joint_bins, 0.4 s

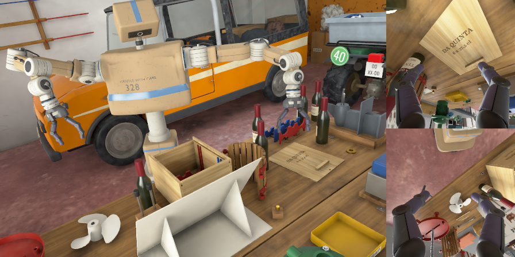R joints 132 50 -124 113 -66 26 71, 372 -298 291, 6 21 -98, 15 97 21, 86, tips 0 -51 146, 0 51 147. L joints 97 95 -107 75 -65 12 -23, 284 655 145, 28 -8 -96, 11 99 -6, 112, tips 0 65 146, 0 -64 147. Torso joints 551. Base. Camera 1391 231 730, -91 -2 -42, 4 99 -14

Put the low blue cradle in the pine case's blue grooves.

128 128 128 128 128 128 128 174 128 128 128 128 128 128 122 127 124 118 136 130 129 227 128 128 128 128 128 128 128 128 128 128
